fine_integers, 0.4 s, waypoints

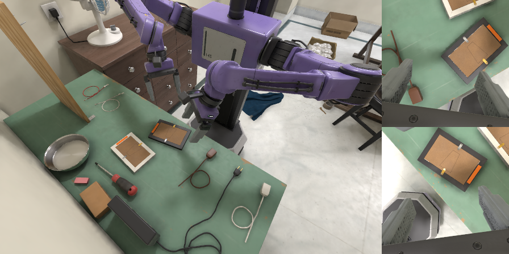R 446 -53 140, 22 35 -91, 85 -53 0, 94. L 512 117 135, 33 -26 -91, -62 -78 0, 94. Camera 796 323 612, -48 -35 -81, -60 80 1
44605,-5261,14031,-25234,-13976,-5473,9400,51156,11670,13468,27764,-9709,6108,9369

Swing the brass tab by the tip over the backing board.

44689,-5308,14136,-25239,-13982,-5454,9400,51151,11671,13555,27776,-9717,6085,9400
